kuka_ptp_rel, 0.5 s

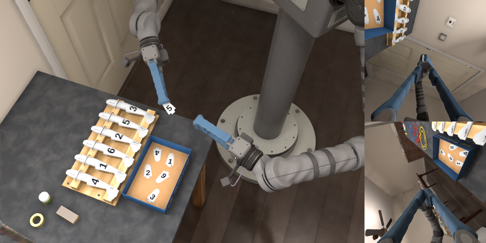R joints 58 39 -72 101 -90 27 -120, 580 44 229, 31 90 -32, -27 -23 -93, 0. L joints 15 45 -17 97 150 -65 40, 535 176 236, 30 -96 1, 22 7 97, 22. Camera 837 631 1217, -23 -44 -87, -84 54 -5

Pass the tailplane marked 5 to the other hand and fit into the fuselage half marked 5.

R: PTP_REL {A1 11.65, A2 -3.52, A3 -7.94, A4 0.66, A5 -25.58, A6 18.75, A7 23.91}
L: PTP_REL {A1 -1.77, A2 -0.86, A3 3.80, A4 -0.46, A5 -0.12, A6 -3.59, A7 2.03}
